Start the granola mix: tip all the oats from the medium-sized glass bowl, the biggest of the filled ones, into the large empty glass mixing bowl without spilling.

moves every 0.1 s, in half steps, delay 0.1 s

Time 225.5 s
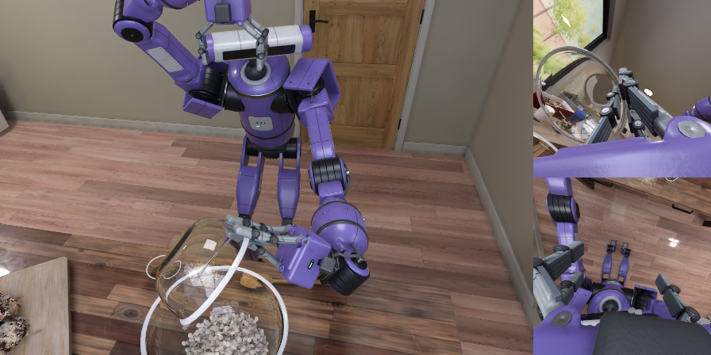C537 R477579472500600500401500516128e411559504 L485612361418443492545427552004e537651450

L499488503497500499500
L500482504497500493500
L501478508493500483500
L502480510490500476500
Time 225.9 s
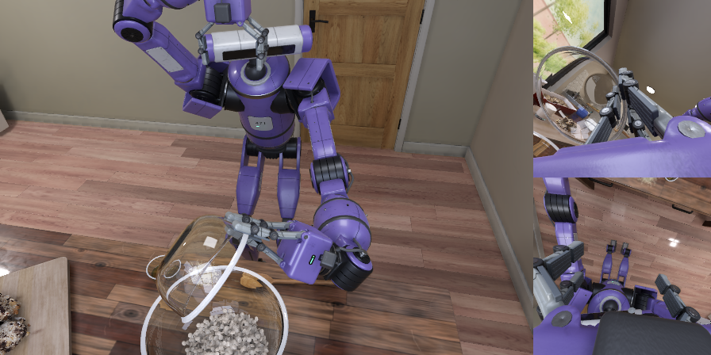C537 R477579472500600500401500516128e411559504 L484610362415448493541425552004e538650450

L505478513489500472500
L506482515488500470500
L509488516487500468500
L513488516487498468500
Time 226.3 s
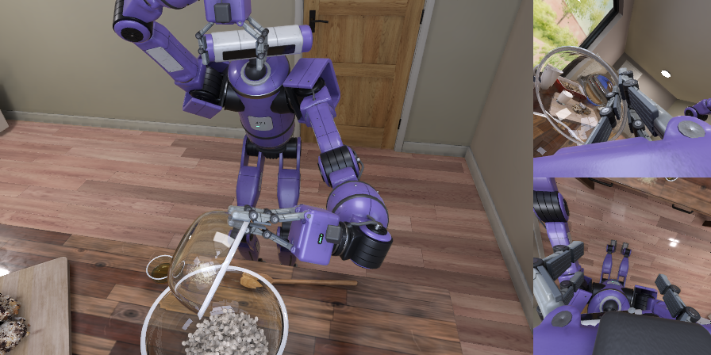C537 R477579472500600500401500516128e411559504 L486607364405470496523422558004e543643449

L519492516487496468500
L523494519487496468500e531484502
L527496519487496468500e533488506
L529500518488494470500e542492507
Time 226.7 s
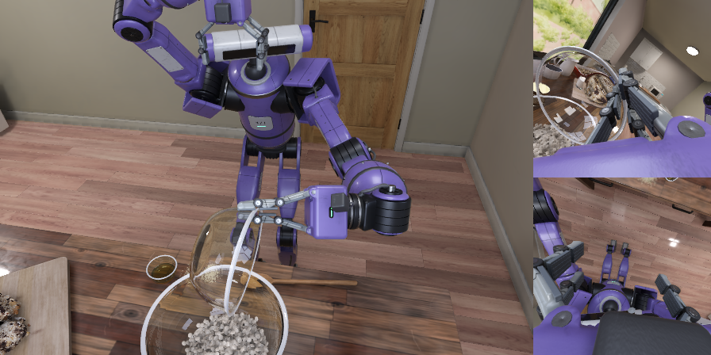C537 R477579472500600500401500516128e410559504 L490606368400496495500424565004e551637450

L533506519488492470500e547496509
L538504519489492468500e543492511
L541510520491492467500
L542512520492490469500
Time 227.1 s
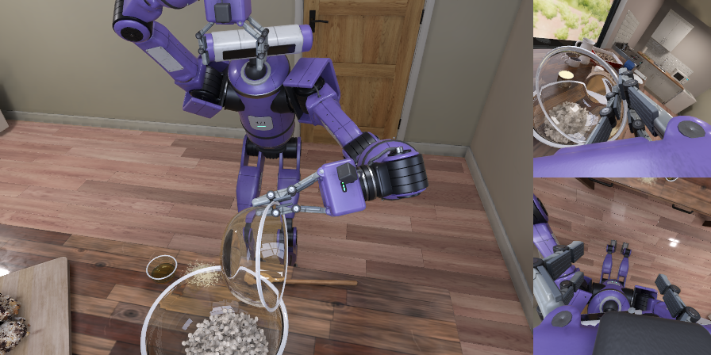C537 R477580472500600500401500516128e410558504 L498608372403522488476431569004e560635452

L546514518490490470500
L550518517491492467500
L550520517493492466500
L552522516493490466500
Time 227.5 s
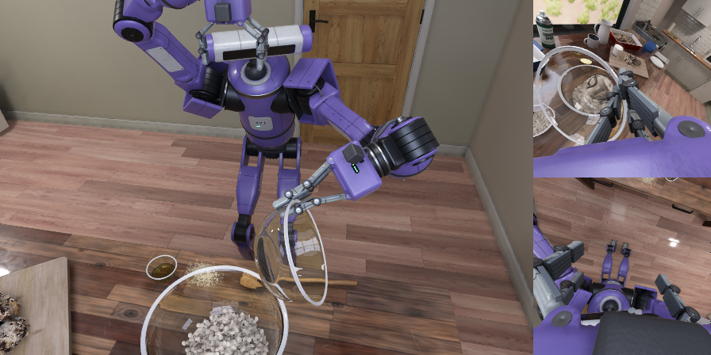C537 R477579472500600500401500516128e411559504 L508612375413545480455444569004e571633456

L554526515495490465500
L555528514495490465500
L557530514495492465500
L557534514497492467500
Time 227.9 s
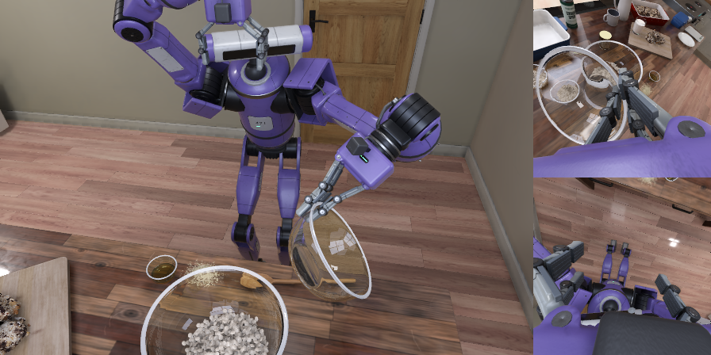C537 R477579472500600500401500516128e411559504 L520618378430566472436461566004e579629460

L557536514499490466500
L556538512498490464500
L556540512498490464500
L554542511498490464500
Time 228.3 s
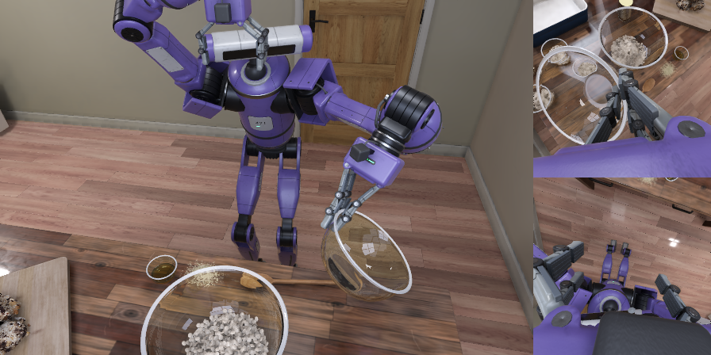C537 R477579472500600500401500516128e411559504 L532627381452581467423480561004e586627464

L553544509501492465500
L552546507501492465500
L551548508501490465500
L549552508503490464500
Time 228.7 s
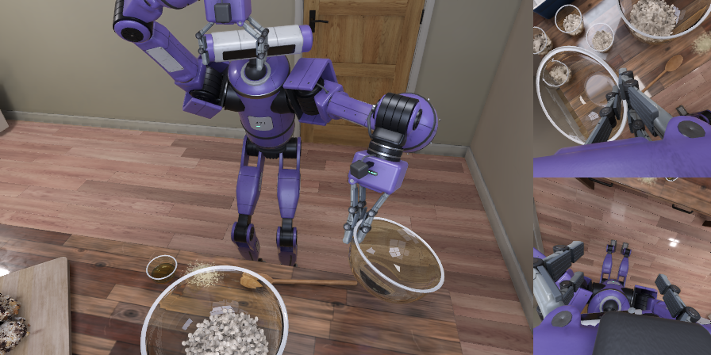C537 R477579472500600500401500516128e411559504 L544638383477591466417500555004e590626467

L549556508503490464500
L548560506504490466500
L551572508502490473500
L552582507502492484500
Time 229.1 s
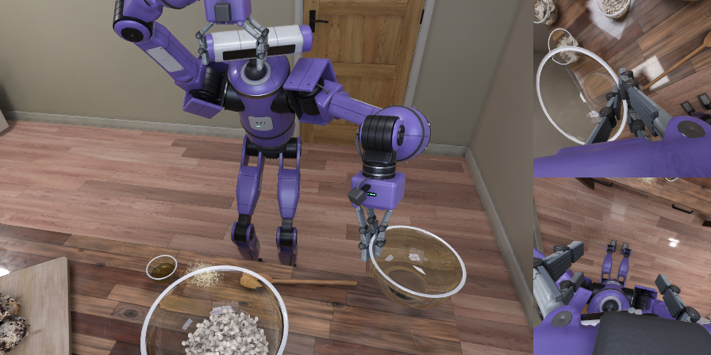C537 R477579472500600500401500516128e411559504 L555652384503595468415519549004e592628469

L543586506501494491500
L529584508
L515570505
L505552502
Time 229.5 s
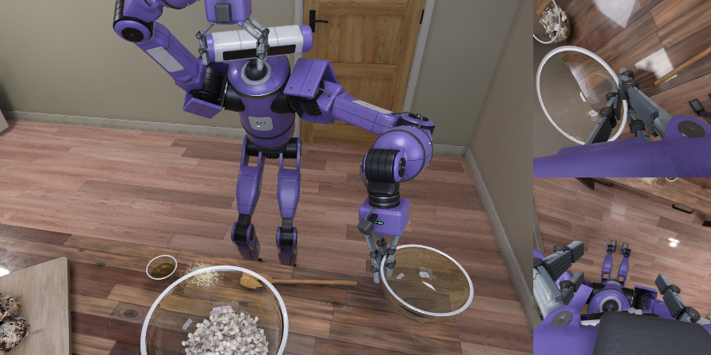C537 R477579472500600500401500516128e411559504 L563671386509595469414523546004e598633474

L501536502
L499526503
L499514503
L501506502
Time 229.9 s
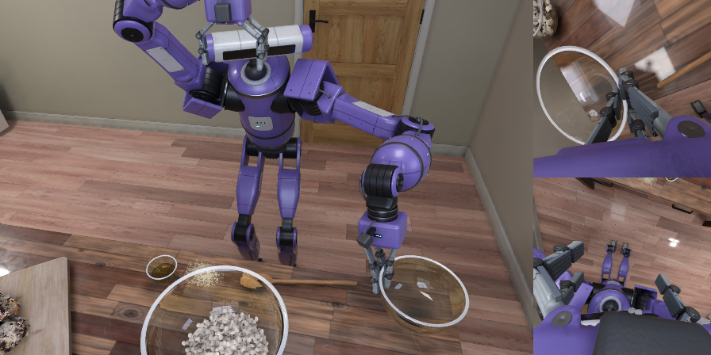C537 R477579472500600500401500516128e411559504 L563679386509595469414523546004e600637476

L500500500498500496500
hold
L498498501498500496500
hold
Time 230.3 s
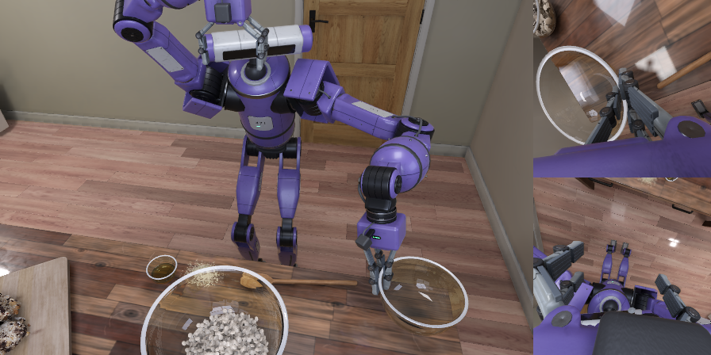C537 R477579472500600500401500516128e411559504 L563680386510595469414523546004e600637476

L501496502498500496500
L500498500501500497520
L500498500
hold
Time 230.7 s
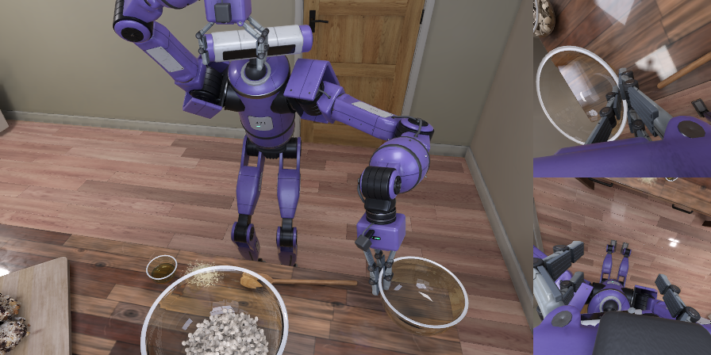C537 R477579472500600500401500516128e411559504 L563680386510595470414524546004e599637476

hold
hold
hold
L500500500500500500540
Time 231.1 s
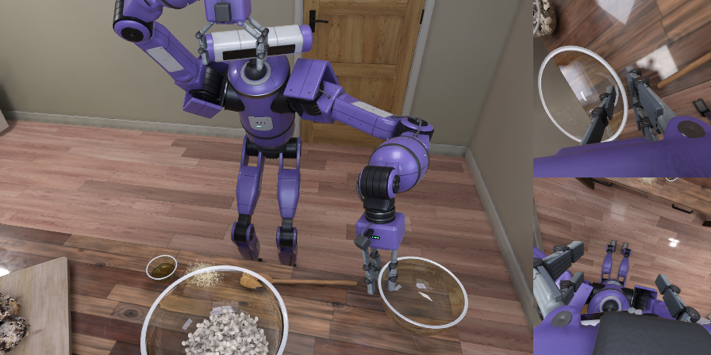C537 R477579472500600500401500516128e411559504 L563680386511595470415525546026e599637475

L499492503500500500540
L499480507500500500540
L496462512500500500540
L494444517500500500540
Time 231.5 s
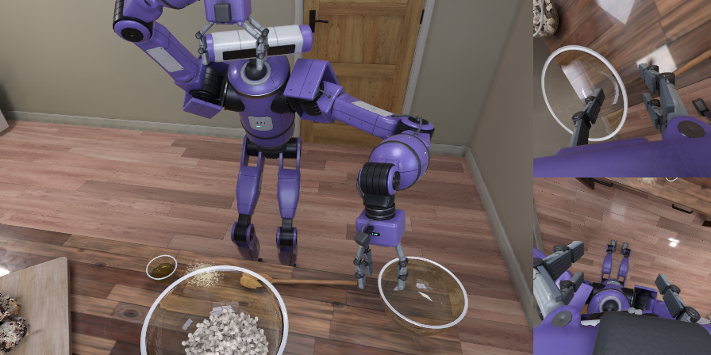C537 R477579472500600500401500516128e411559504 L563677387511595470415525546080e599636476

L493428520500500500538
L493422520
L494426517
L497436514
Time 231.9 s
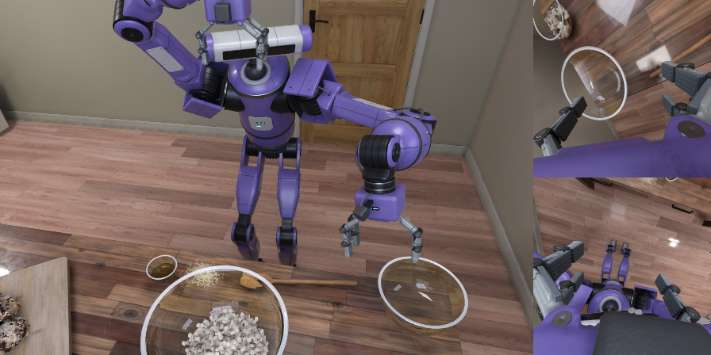C537 R477579472500600500401500516128e411559504 L561661391511595469415525546128e600631476

L497454510
L500474504
L500490500
hold
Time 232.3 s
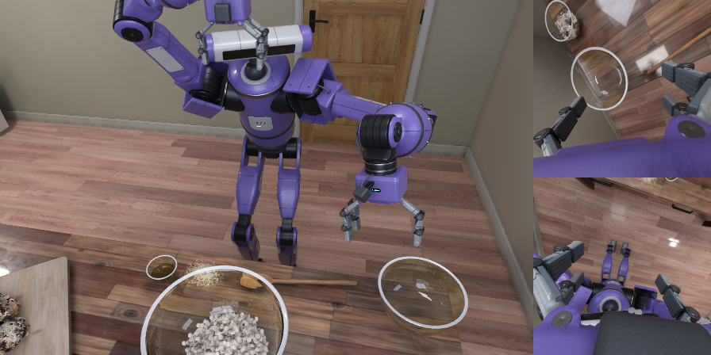C537 R477579472500600500401500516128e411559504 L561653393511595469415525546128e599627475

L500500500
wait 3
L499500498
L501502497
L499502498
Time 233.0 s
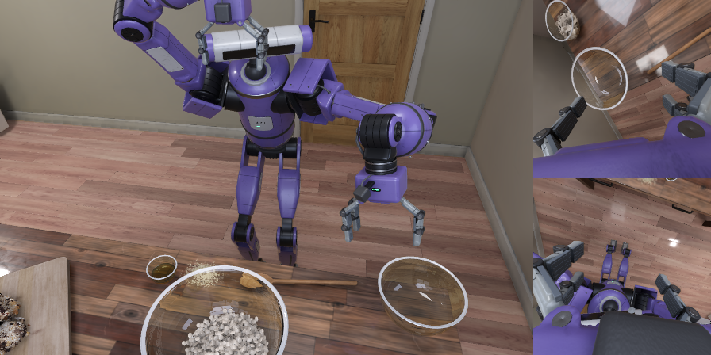C537 R477579472500600500401500516128e411559504 L561653393511595470415525546128e599627475

hold
hold
hold
hold
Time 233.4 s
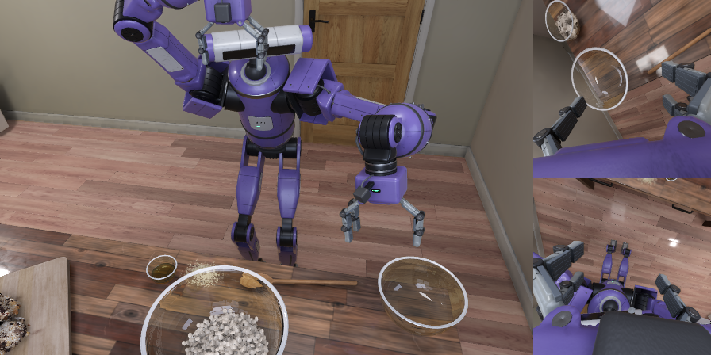C537 R477579472500600500401500516128e411559504 L561653392511595470415525546128e598627475

hold
hold
hold
hold
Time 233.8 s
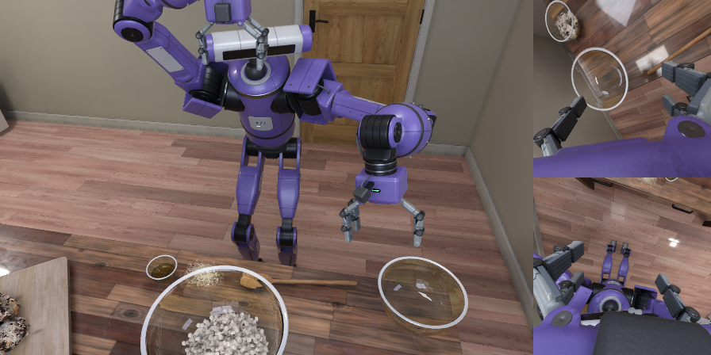C537 R477579472500600500401500516128e411559504 L561653392511595470415525546128e598627475

done
